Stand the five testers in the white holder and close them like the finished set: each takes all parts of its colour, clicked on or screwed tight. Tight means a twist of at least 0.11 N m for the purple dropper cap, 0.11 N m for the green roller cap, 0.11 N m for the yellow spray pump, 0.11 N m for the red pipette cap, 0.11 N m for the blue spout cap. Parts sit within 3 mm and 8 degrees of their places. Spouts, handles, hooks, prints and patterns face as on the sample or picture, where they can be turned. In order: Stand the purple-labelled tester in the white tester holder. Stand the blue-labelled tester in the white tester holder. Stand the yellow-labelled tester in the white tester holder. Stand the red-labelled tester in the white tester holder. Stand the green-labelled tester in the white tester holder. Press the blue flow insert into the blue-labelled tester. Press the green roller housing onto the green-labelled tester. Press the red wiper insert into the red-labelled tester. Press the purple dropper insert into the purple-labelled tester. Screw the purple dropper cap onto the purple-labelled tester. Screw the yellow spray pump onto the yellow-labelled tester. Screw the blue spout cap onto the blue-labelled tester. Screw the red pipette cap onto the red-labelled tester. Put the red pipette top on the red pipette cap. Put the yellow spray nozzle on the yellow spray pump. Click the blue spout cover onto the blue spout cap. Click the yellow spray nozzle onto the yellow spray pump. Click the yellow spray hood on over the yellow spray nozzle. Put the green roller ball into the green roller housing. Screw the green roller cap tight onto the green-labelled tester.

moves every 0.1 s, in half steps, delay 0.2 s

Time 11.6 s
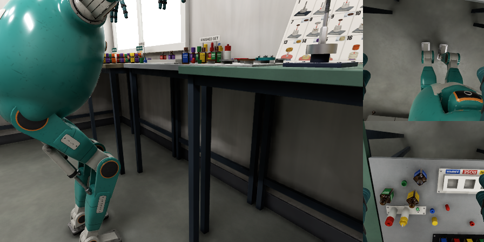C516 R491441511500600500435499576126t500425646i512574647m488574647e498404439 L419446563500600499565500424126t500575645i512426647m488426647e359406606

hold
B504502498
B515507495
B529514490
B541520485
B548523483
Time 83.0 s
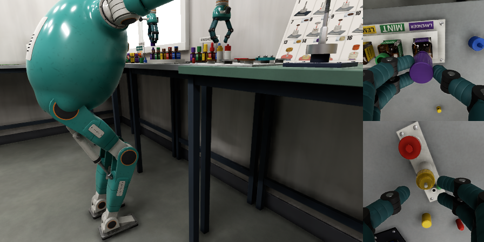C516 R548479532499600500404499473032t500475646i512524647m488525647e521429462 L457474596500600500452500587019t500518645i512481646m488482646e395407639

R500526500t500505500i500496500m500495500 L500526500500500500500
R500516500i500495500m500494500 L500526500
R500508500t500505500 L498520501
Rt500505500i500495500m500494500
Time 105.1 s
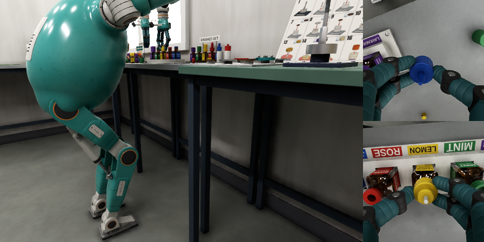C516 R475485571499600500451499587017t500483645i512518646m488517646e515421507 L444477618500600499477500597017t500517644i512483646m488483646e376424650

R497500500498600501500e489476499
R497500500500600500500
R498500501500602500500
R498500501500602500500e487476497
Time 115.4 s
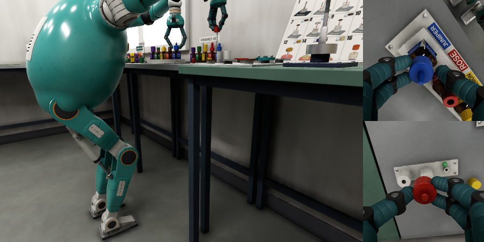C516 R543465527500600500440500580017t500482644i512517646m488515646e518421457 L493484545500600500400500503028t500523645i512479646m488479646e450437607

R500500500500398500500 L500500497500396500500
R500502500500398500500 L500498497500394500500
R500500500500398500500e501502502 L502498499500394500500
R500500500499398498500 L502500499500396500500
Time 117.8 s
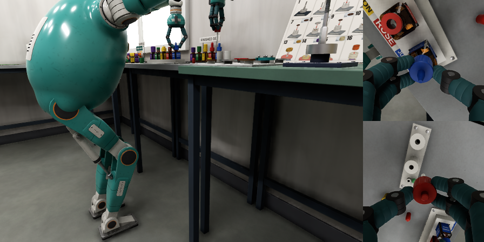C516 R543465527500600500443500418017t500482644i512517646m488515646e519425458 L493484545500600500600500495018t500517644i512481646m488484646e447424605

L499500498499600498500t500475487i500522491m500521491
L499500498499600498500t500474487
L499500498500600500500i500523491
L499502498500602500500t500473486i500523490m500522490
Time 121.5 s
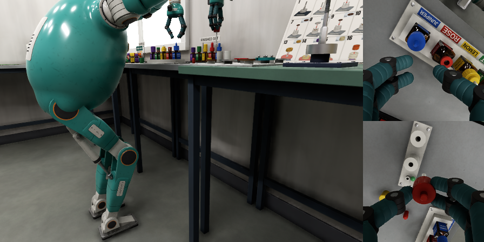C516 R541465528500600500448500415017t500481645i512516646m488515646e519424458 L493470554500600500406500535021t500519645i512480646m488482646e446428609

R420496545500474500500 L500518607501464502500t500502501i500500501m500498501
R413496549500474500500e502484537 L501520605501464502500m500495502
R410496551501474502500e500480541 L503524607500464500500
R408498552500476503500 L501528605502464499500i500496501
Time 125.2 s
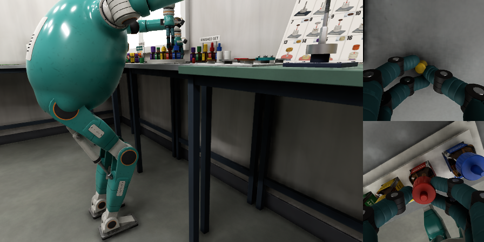C516 R484483559499600501518501402017t500481645i512516646m488515646e521426493 L493502634500600500431500428000t500507643i512487648m488502642e419447643

R500502500500586500500 Lt500493497i500519491m500499500
R500502500498604501500 Lt500494498i500518492m500499501
R502502499498608501500i500472486e493482498 Lt500493497
R502502499500610500500 Lt500491496i500517493e502492499
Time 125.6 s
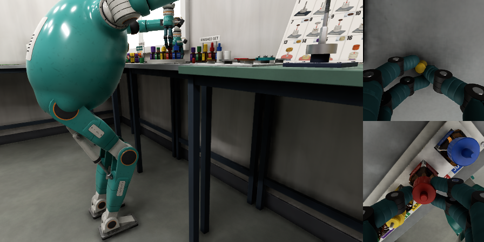C516 R484483559499600501476501403017t500481645i512516646m488515646e520423493 L493502634500600499431500428000t500509644i512487648m488501642e419447643

R502502499500610500500
R502502499498608501500e490478498
R502504499498608501500
R500504500500610500500
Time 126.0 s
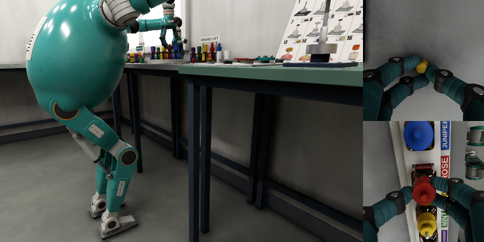C516 R484483559499600501413500451017t500481645i512516646m488515646e519419492 L493502634500600500431500428000t500510645i512488648m488500643e419445643

R499502498500610500500e489478499
R499502498500608500500
R499502498498608501500e487476500
R499502498498608501500
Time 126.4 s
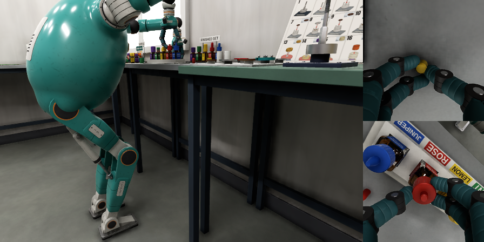C516 R484483559500600501405499531017t500481645i512516646m488515646e517415492 L493502634500600499431500428000t500510645i512488648m488500643e419446643

R500504500500608500500
R499504498500608500500e486476499
R499502498500608500500
R497502500500608500500e484474500
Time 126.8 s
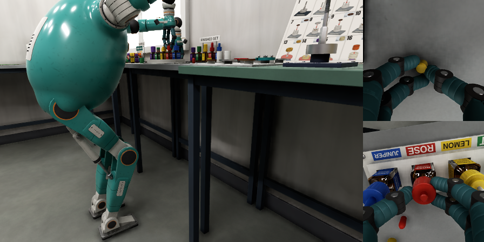C516 R484483559499600500457499590017t500481645i512516646m488515646e514410492 L493502634500600500431500428000t500510645i512488648m488500643e419446643

R497504500500610500500
R498504501500610500500
R500502500500608500500e494494499
R500502500500608500500e502504499
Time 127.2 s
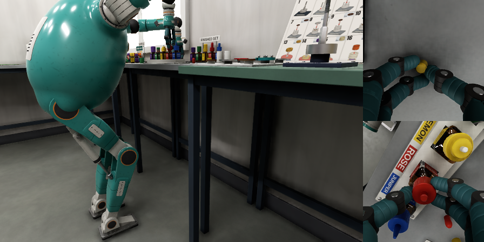C516 R484483559500600500537500593017t500481645i512516646m488515646e511405491 L493502634500600499431500428000t500510645i512488648m488500643e419445643

R498502501500608500500
R498502501500608500500e501500502
R498502501500608500500 Lt500492496i500517492m500501499
R500504500500608500500e501502502
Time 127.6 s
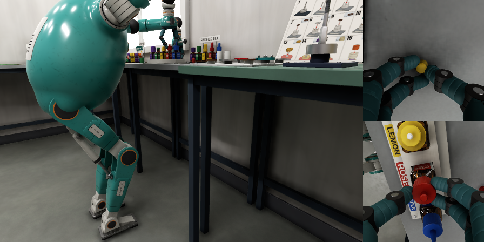C516 R484483559500600500593500537017t500481645i512516646m488515646e510404491 L493502634500600500431500428000t500510645i512488648m488500643e419446643

R498502501500610500500t500526488i500479491m500481492
R498502501500610500500t500509497i500492498m500493498
R500504500500600500500t500499500i500501500m500501500
R500502500500562500500t500498500i500502500m500502500
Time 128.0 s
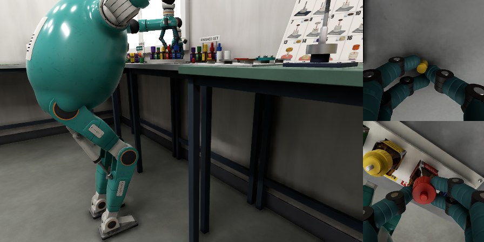C516 R484483559499600500591501457017t500481645i512516646m488515646e510403492 L493502634500600499431500428000t500510645i512488647m488501643e419446643

R500502500500524500500t500497500i500503500m500503500
Rt500497500i500503500m500503500
Rt500497500i500503500m500503500
R500500500500492500500 L500498500500500497500
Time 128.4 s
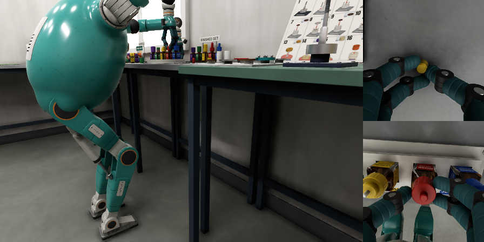C516 R484484559499600500568501426024t500478645i512519646m488518646e508401492 L493502634500600499431500428000t500510644i512488647m488501643e419446643

R500500500500454500500i500502500m500504500 L497486497503500487500
R500500500500416500500i500502500 L494472492504500476500
R500500500500398500500m500503500 L492456481503500482500
R500498500500394500500e514522501 L489444468501500492500
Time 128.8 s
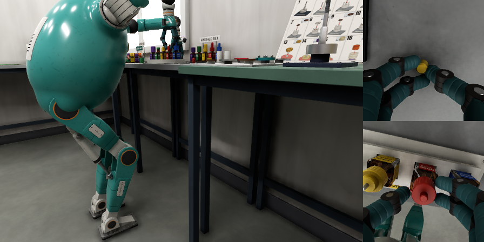C516 R484484559499600500583501444029t500475645i512522646m488521647e509402492 L493500633506600501431505428000t500510644i512488647m488501643e416445644

R502500499500394500500i500501500 L489432455
R500500500500394500500 L484426449
R500500500500394500500e513522500 L482428450
R502498499500394500500 L485434453
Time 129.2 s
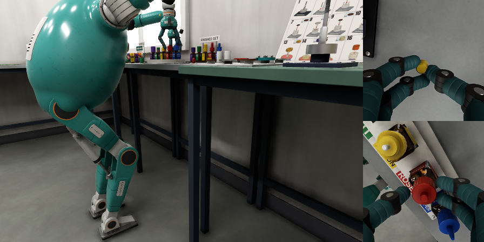C516 R484484559499600500598500520031t500475645i512523646m488523647e513407492 L491487625513599502432510428000t500510644i512488647m488501643e411440646

R502498499500394500500 L488446461500502503500
R502500499500394500500e512520498 L492456468
R502502499500394500500 L492468475
R500500500500394500500e510518500 L493478482
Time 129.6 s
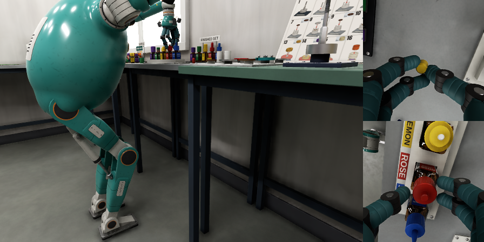C516 R484483559500600500554500584031t500475645i512524646m488524647e516413491 L488474616512599502431510428000t500510644i512488647m488501643e413433644

R503500500500394500500 L498488491
R503500500500394500500
R503500500498394501500e508520504
R501500502500394500500
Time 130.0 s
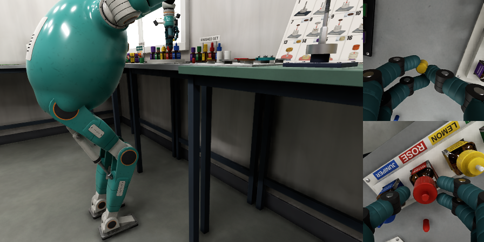C516 R484483559499600501477499597031t500475645i512524646m488524647e518417491 L487469613512599502431509428000t500510644i512488647m488501643e414430643

R501498502500394500500e505516506
R501500502500394500500 Lt500492497i500518492
R501500502500394500500
R500500503500394500500t500503500i500496500m500496500e505518506
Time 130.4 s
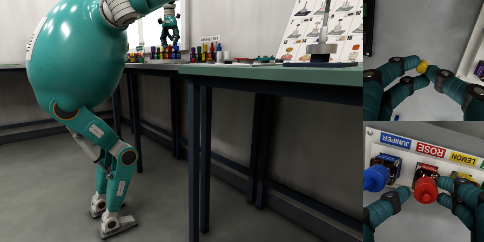C516 R485483559499600500414499551031t500475645i512524646m488524647e520422492 L487469613512599501431509428000t500510644i512488647m488501643e414430643

R500500503500394500500t500504500m500495500
R500500503500400500500i500496500e505516503
R501500502500438500500t500504500i500496500m500495500
R500500500500478500500t500504500i500496500m500495500
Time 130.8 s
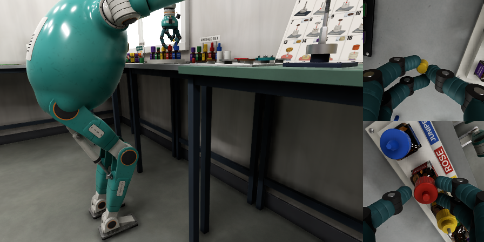C516 R485483559499600500403499475025t500478645i512521646m488520647e521426493 L487470613512599501431509428000t500511645i512489647m488501642e414430643

Rt500499500i500495500m500499500
R500500500500506500500t500512496i500491497m500491497
R500500500500544500500t500525488i500481492m500481491
R499502498500582500500t500535480i500474488m500473487e495482497
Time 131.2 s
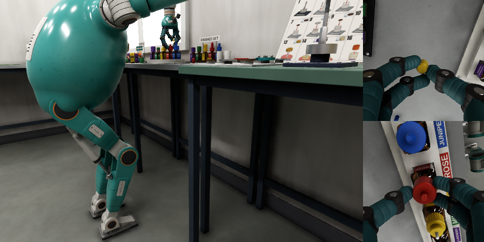C516 R485483559499600500409499458022t500479645i512519647m488518647e521427494 L487469613512599501431509428000t500511645i512489647m488501642e414430643

R500500497500598500500t500528485i500479490m500478490
R500500497500602500500t500522489i500482492m500483493
R500500497500604500500t500522489m500482492e493482495
R500500497499602498500t500523489i500481492m500481492
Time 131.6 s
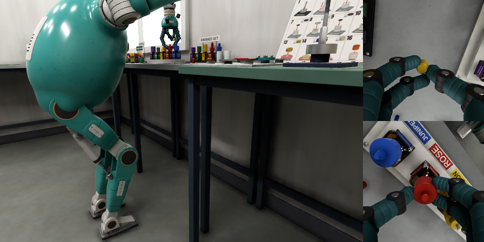C516 R484483559499600500401499516017t500482644i512518646m488516646e521424493 L487469613512599501431509428000t500511645i512489647m488501642e414430643

R499500498500602500500e492478496
R499500498500604500500t500524488i500479491m500480492
R499500498500604500500t500525487m500480491
R497500500500602500500t500526487i500478491m500479491e492480496
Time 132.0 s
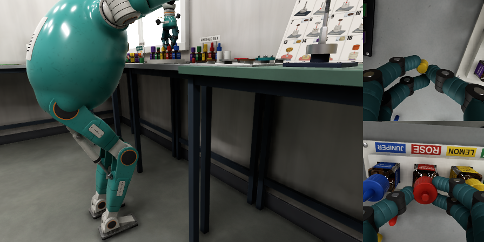C516 R484483559499600500440499580018t500482644i512518646m488516646e519420492 L487469613512599501431509428000t500511645i512489647m488501642e414430643

R497500500500602500500i500478490
R497500500500602500500t500527486i500477490m500478490e489478499
R498500501500602500500
R498500501500602500500t500528485i500476489m500477490
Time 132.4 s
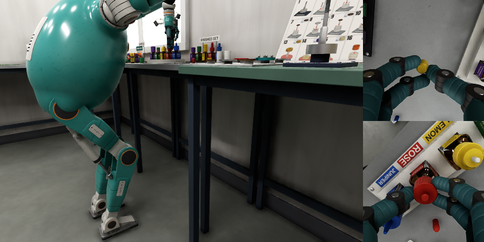C516 R484484559499600500514500599017t500482644i512518646m488516646e518416491 L487470613512599501431509428000t500511645i512489647m488501642e414430643

R498500501500602500500e487476500
R498500501500602500500t500529484i500475488m500476489
R497500503500604500500
R498500501498604501500t500530483i500474488m500475488e486476501
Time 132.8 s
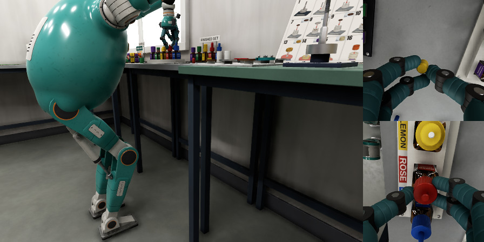C516 R484484559499600501579500562017t500482644i512518646m488516646e515412491 L487469613512599501431509428000t500511645i512489647m488501642e414430643

R500500503500602500500
R500500503500598500500
R500500503500582500500
R500500503500560500500e488482502 L500500500
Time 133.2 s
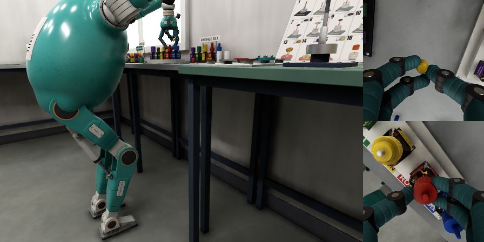C516 R483484559500600500599500490017t500483644i512518646m488516646e512407492 L487469613512599501431509428000t500511645i512489647m488501642e414430643

R500500500500534500500
hold
hold
hold
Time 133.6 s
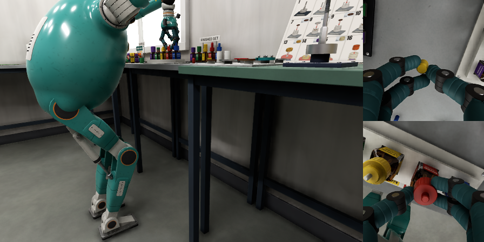C516 R484484559500600500589501454017t500483644i512517646m488517646e510404492 L487469613512599501431509428000t500511645i512489647m488501642e414430643

R500498500t500524488i500481492m500479491
Rt500508497i500493498m500493498
R498498501t500499500i500501500m500501500
Rt500498500i500502500m500502500
Rt500497500i500503500m500502500
Ri500503500m500502500
